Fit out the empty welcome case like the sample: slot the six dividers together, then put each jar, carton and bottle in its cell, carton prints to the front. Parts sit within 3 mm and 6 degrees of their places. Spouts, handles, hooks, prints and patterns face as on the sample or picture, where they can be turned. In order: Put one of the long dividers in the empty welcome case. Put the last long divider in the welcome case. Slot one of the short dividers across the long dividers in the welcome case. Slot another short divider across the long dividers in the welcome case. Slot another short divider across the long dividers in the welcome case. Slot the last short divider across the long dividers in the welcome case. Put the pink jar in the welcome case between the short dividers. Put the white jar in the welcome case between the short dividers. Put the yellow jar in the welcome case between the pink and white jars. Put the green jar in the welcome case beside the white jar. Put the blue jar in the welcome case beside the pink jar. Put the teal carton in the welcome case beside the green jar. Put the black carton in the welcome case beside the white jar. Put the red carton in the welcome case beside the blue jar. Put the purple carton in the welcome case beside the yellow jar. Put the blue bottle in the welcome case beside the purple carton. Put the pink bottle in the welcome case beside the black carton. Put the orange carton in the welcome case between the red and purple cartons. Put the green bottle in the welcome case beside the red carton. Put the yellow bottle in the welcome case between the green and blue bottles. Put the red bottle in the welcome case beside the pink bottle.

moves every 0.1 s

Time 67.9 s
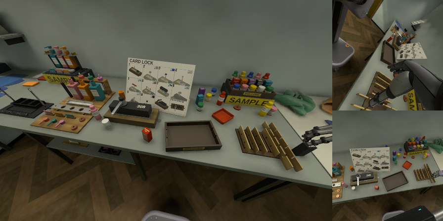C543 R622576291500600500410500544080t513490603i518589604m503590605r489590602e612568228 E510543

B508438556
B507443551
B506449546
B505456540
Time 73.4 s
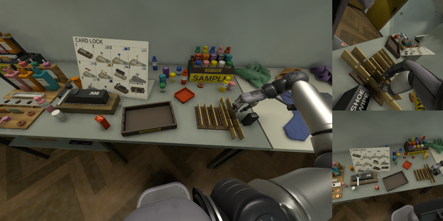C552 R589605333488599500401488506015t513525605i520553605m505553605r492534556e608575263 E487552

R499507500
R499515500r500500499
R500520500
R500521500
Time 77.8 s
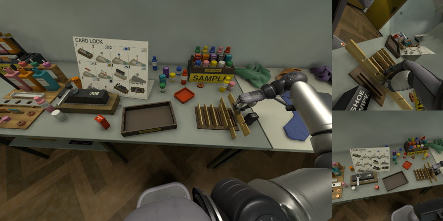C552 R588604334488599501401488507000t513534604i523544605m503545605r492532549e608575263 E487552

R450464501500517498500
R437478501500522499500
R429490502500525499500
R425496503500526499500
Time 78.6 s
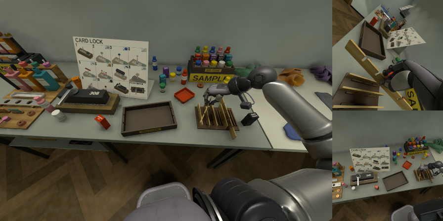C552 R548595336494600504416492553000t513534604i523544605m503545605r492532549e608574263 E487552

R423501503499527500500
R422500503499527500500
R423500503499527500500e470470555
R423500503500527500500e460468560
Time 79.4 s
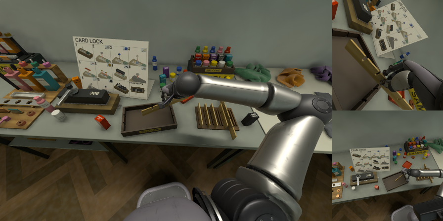C552 R501595338499600504458496591000t513534604i523544605m503545605r492532549e585555296 E487552

R431509502500524500500
R442517501500520500500
R461520500500514500500
R479518500e473505512
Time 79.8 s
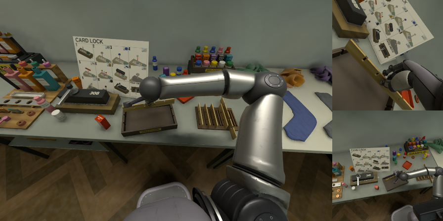C552 R483600339500600503480497598000t513534604i523544605m503545605r492532549e564549307 E487552

R491512499
R497506499
hold
hold
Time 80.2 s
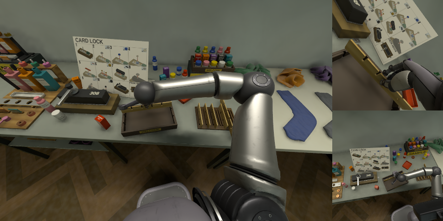C552 R480603339500600503483497598000t513534604i523544605m503545605r492532549e560551308 E487552

hold
hold
R500504499502501500500
R500508499503501499500
R499510499503501499500
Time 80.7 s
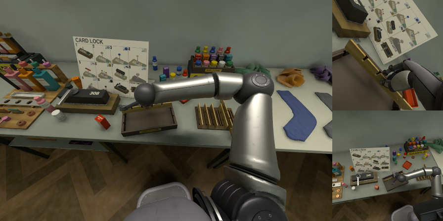C552 R481604339500600504483496599000t513534604i523544605m503545605r492532549e560551308 E487552

R499509499502501499500
R499506499
hold
R500501499
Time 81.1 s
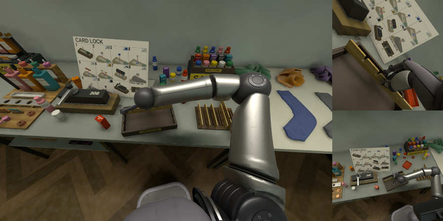C552 R480606339501600506484494599000t513534604i523544605m503545605r492532549e559552309 E487552

hold
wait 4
R500500500
R500501500
R500502500
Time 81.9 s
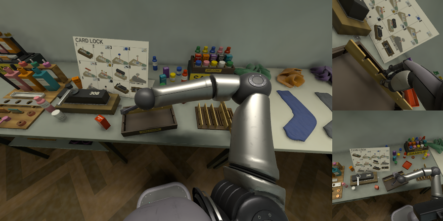C552 R481607339501600506484494599000t513534604i523544605m503545605r492532549e560552309 E487552

R499504499
R499505499
hold
hold
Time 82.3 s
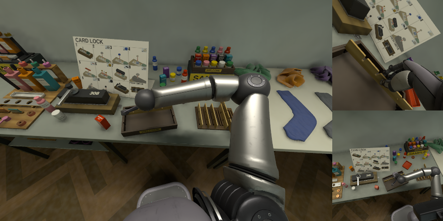C552 R481608339501600506484494599000t513534604i523544605m503545605r492532549e559552309 E487552

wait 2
R500500499
R500502499
R500504499
R499506499
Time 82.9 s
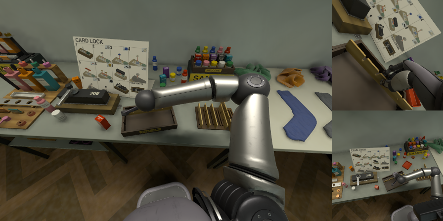C552 R481609339501600506484494599000t513534604i523544605m503545605r492532549e559552309 E487552

R499506499
R499507499
R499506499
R499507499
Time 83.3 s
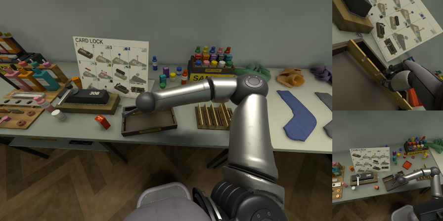C552 R481611339501600506484494599000t513534604i523544605m503545605r492532549e559553310 E487552

R499507500
R499507500
R499507500
R499506499
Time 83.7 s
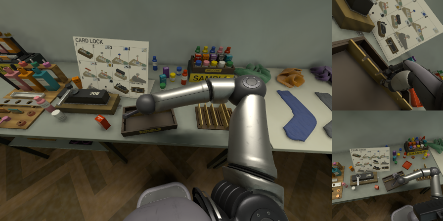C552 R481614339501600506484494599000t513534604i523544605m503545605r492532549e559554310 E487552

R499506499
hold
hold
R500502499500500499500
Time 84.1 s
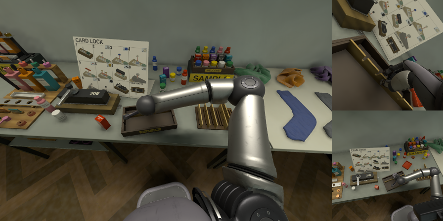C552 R480615339501600506484494599000t513534604i523544605m503545605r492532549e558555310 E487552

hold
hold
hold
Rt502515494i497493497m501493497
Rt500499500i500499500m500499500
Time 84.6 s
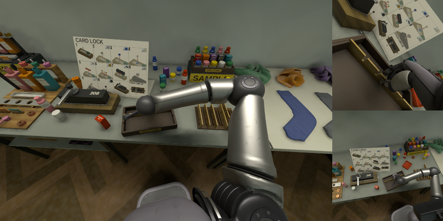C552 R481615339501600507484494599000t513533604i523544605m503545605r492532549e558555310 E487552

Rt500499500i500502500m500501500
Rt500498500i500503500m499503500
Rt500497500i500504500m499504500
Rt500495500i500505500m500505500r500500502
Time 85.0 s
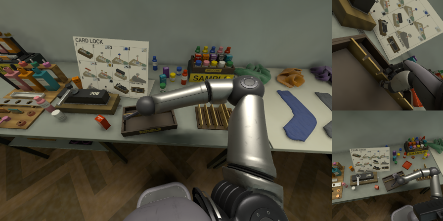C552 R481615339501600506484494599006t513530604i523548605m502549605r492532549e558555310 E487552

Ri499504500m502504500r500501504
Ri498503500r500501505
Rm502501500
Ri498501500r500501502
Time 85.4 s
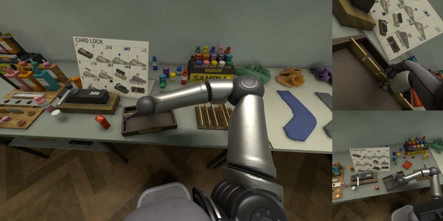C552 R481615339501600506484494599012t513527604i521552605m504552605r492533554e558555310 E487552

R499494499r500501501
R499485499r500501501
R508476499501497500500e515495494
R523469498502491501500
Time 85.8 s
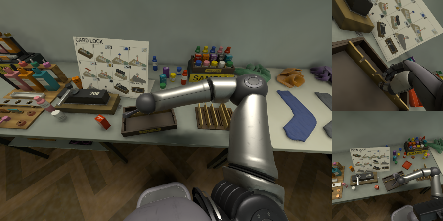C552 R482611339501600507483494598013t513527604i520552605m505552605r492534555e559553310 E487552

R541469497503485501500
R554473496504479501500
R562480495504476502500
R565486495504475502500
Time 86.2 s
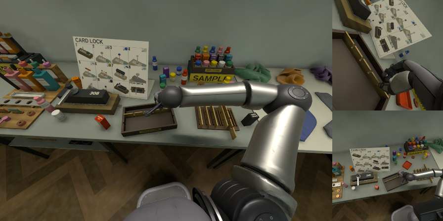C552 R498603338498599510462490592013t513526604i520552605m505552605r492534555e579554300 E487552

R566490495504474502500
R567493495504474502500
R567494495504474503500
R567495495503474503500
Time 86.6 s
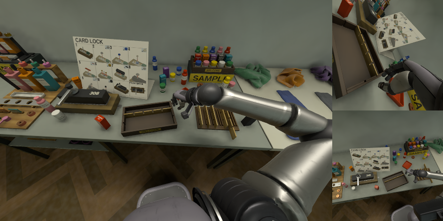C552 R519601337492599512439485578013t513526604i520552605m505552605r492534555e601564280 E487552

R567496496503474504500
R567496497503473504500
R567496497504473504500
R567496497504473504500
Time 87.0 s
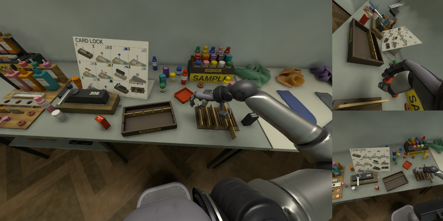C552 R537600336485598512423481560013t513526604i520552605m505552605r492534555e609575262 E487552

R567496496503473504500
R567497496502473504500
R566498496502473504500
R566500496502473505500
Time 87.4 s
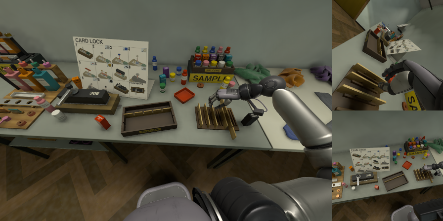C552 R561599335477597508409475533013t513526604i520552605m505552605r492534555e609580256 E487552

R564502497501474505500
R560506497501476504500
R547510498501480503500
R530513499
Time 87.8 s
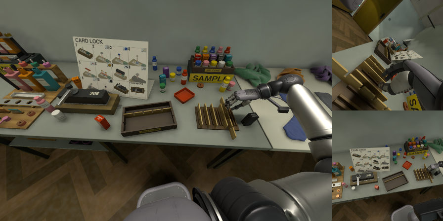C552 R578601334471596504405470512013t513526604i520552605m505552605r492534555e609577260 E487552

R515512499500493500500
R505508500
hold
hold
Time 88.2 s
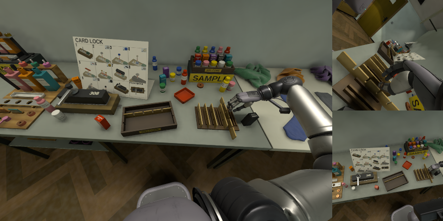C552 R581604334470595502405470506013t513526604i520552605m505552605r492534555e608576262 E487552

hold
hold
R499507500i500501500
R498515500t500505499i500499500m500498499
R498521500t500501500m500499500
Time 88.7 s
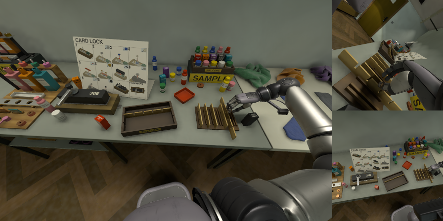C552 R581606334470595502405470506010t513528604i520552605m505551605r492534555e609576262 E487552

R498522499t500504499m500498500
R499519499t500499500m501500500
R500515499
R500510500m500501500
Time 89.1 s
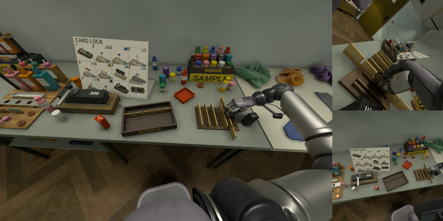C552 R581612334470595502405470506010t513528604i520551605m506551605r492534555e609577261 E487552

hold
hold
hold
hold
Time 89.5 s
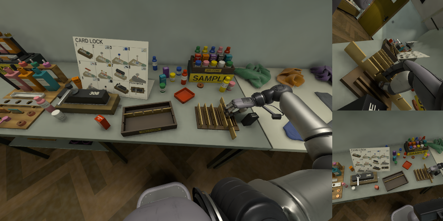C552 R581613334470595502405470506010t513528604i520551605m505551605r492534555e609577262 E487552

hold
Rt500504500i500496500m500496500
hold
Ri500496500m500496500
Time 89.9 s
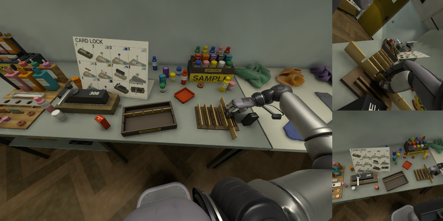C552 R581613334470595502405470506005t513530604i520549605m505548605r492534555e609577262 E487552

Rt500503500i500496500m500496500
Rt499503500i500496500m500496500
Rt500499500i500495500m500497500
Rt500505498i499498499m500498498
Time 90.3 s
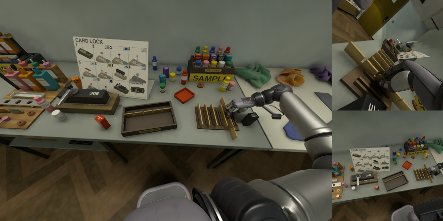C552 R581613334470595502405470506002t513531605i521545606m505545606r492534555e609577262 E487552

Rt502517493i498493496m500493495r500500498
Rt503527487i497489494m499489493
Rt504527486i497488494m499488493r500500497
Ri496487494
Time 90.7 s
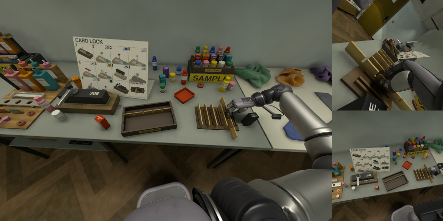C552 R581613334470596502405470506000t513534603i521545605m502545604r492534553e608577262 E487552

Rt504525487r500500498
Rr500500498
Rm503487493r500500498
hold
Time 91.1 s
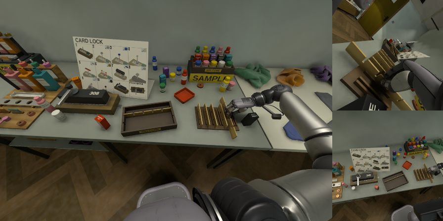C552 R581613334470596502405470506000t512534603i517545605m504545605r492534550e609577262 E487552

Rr500500498
hold
Rt503525487m498488493r500498500
Rr500498500
hold
hold
Rm497487493
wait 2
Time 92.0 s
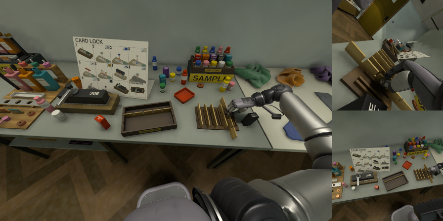C552 R581613334470596502405470506000t513534603i517545605m507545605r492532549e609577262 E487552

hold
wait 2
R499491499
R498483500
R494475502500502499500
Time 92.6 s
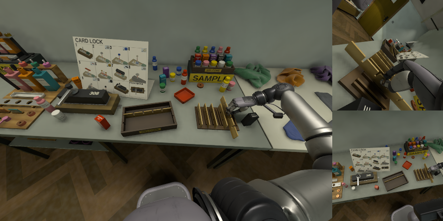C552 R581612334470595502405470506000t513534603i517545605m507545605r492532549e609577261 E487552

R486471505500505499500
R470472512500511498500
R454475520500517497500
R442479525499521496500
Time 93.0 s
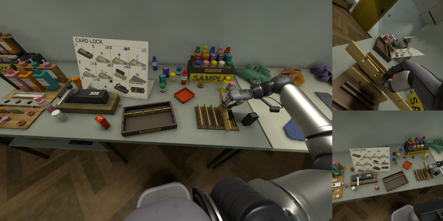C552 R572603338474596505405473517000t513534603i517545605m507545605r492532549e608576262 E487552

R435483528499523496500
R433486528499524496500
R432488527499525497500
R431489523499525497500
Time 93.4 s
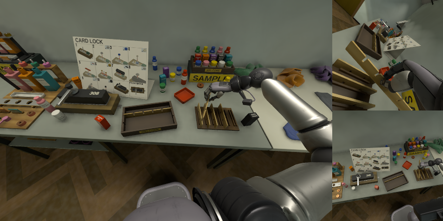C552 R552599347480598509412478542000t513534603i517545605m507545605r492532549e607573266 E487552

R431490518499526497500
R431492511499525497500
R432493504499525497500e485481529
R433494496499525498500e482479530
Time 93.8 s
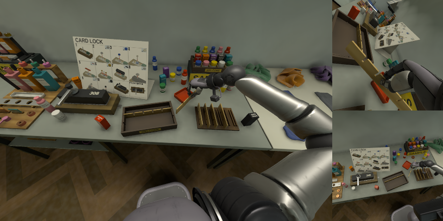C552 R532596351488599511425483564000t513534603i517545605m507545605r492532549e604566275 E487552

R434495489498526498500
R434496481498526498500
R435497475498526498500
R436498469498526499500
